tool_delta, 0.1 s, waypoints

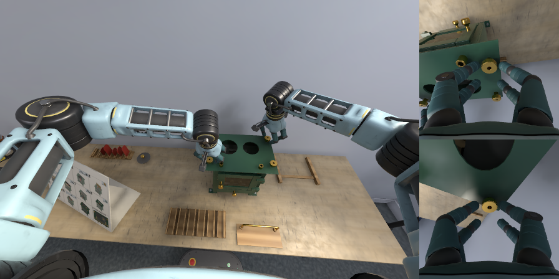R 263 483 423, 24 97 10, -39 0 92, 31, tips 19 -24 131, 19 23 131, -19 23 131, -19 -23 131. L 3 484 325, 6 97 25, -97 0 24, 31, tips 19 24 131, 19 -23 131, -19 -23 131, -19 23 131. Base. Camera 786, 0 77 64, 100 0 0

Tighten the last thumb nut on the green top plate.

R500499500500500499499t500500500i500500500m500500499r500501500 L501501500500500499501t500500500i500500500m500500500r500500500 B500500500
